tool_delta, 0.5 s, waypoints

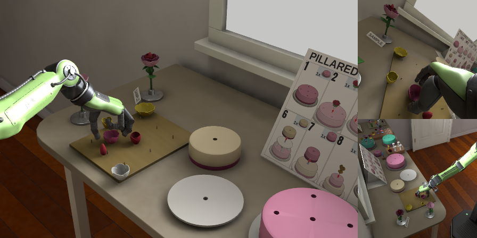R -185 693 1060, 2 100 1, 96 -2 28, 57, tips 15 10 125, 24 81 126, 6 82 125, -10 41 66. Base. Camera 734, 0 52 85, 100 0 0

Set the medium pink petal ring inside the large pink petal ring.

R499500500500500500483t500510500i500494500m500493500r500500500 B500500500
